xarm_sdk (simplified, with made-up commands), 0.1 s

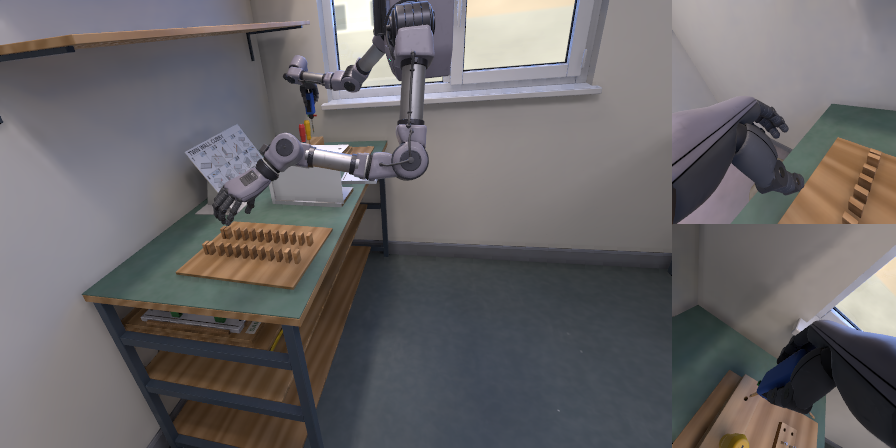R 463 -722 1076, 1 2 -100, -21 -98 -2, 36, tips 15 18 124, 22 69 125, 5 69 125, -13 67 122, -31 63 109. L 541 433 1015, 42 -13 -90, -71 -66 -24, 65, tips 15 -6 124, 24 -87 125, 5 -87 125, -14 -86 122, -36 -87 109. Base. Camera 182 1301 1417, 9 -88 -47, -99 -5 -11
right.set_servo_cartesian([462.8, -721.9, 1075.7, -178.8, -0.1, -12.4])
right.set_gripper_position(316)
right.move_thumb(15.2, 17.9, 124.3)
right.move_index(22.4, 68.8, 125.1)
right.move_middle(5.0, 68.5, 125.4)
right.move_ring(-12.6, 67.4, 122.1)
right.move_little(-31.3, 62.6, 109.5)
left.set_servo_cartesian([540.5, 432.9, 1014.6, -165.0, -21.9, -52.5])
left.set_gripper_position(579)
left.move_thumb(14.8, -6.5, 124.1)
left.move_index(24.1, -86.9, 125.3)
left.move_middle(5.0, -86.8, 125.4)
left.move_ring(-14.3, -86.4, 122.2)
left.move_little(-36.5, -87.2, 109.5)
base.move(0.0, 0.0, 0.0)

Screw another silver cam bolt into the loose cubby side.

right.set_servo_cartesian([467.2, -719.3, 1103.6, -178.9, -0.4, -11.9])
right.set_gripper_position(186)
right.move_thumb(18.4, 58.9, 109.3)
right.move_index(20.4, 45.9, 117.1)
right.move_middle(5.0, 55.8, 120.7)
right.move_ring(-11.5, 60.1, 120.4)
right.move_little(-31.7, 62.4, 109.5)
left.set_servo_cartesian([540.7, 432.6, 1014.6, -165.0, -21.9, -52.5])
left.set_gripper_position(578)
left.move_thumb(14.9, -6.6, 124.2)
left.move_index(24.1, -87.1, 125.3)
left.move_middle(5.0, -86.6, 125.3)
left.move_ring(-14.4, -86.6, 122.4)
left.move_little(-37.0, -87.2, 108.9)
base.move(-0.1, 0.0, 0.0)
